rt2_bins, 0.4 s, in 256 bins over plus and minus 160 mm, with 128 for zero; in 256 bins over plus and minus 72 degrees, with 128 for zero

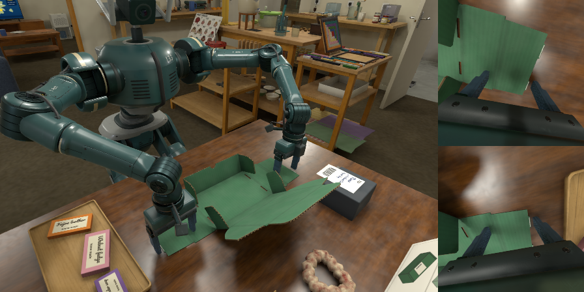R 535 -224 768, -2 6 -100, -6 -100 -6, 90. L 561 211 771, 2 -7 -100, 6 100 -7, 90. Base. Camera 911 -438 1314, -61 58 -54, 68 73 2

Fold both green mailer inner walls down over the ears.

0 127 128 123 128 128 127 46 131 127 122 128 128 126 47 128 128 128
